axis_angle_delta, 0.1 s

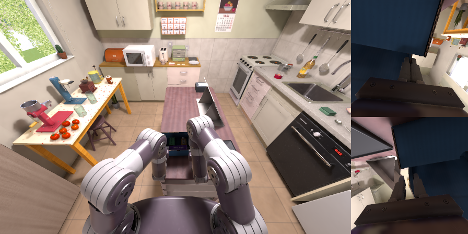R 456 -129 991, 97 -3 -24, 3 100 -1, 24. L 484 87 998, 100 2 -9, -2 100 -1, 6. Base. Camera 26 0 1643, 72 0 -69, -1 -100 0

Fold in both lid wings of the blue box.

right position: -1.3 -2.0 0.2; rotation: 0.13 0.99 -0.07 7.6
left position: -0.1 -0.1 0.0; rotation: -0.27 -0.26 -0.93 0.3; gripper: 0.0
base: 0.0 0.0 0.0
